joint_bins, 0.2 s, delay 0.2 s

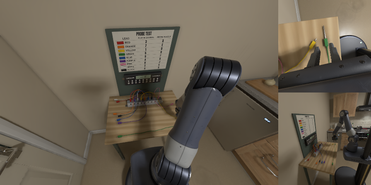R joints 32 34 115 -39 28 82, 333 -247 942, -2 -33 -94, -98 -16 8, 28. Torso joints 581. Base. Head -8 45. Camera 21 141 1609, 70 -10 -71, -14 -99 0

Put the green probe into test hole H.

128 128 129 122 127 135 64 128 128 128 128 128 128
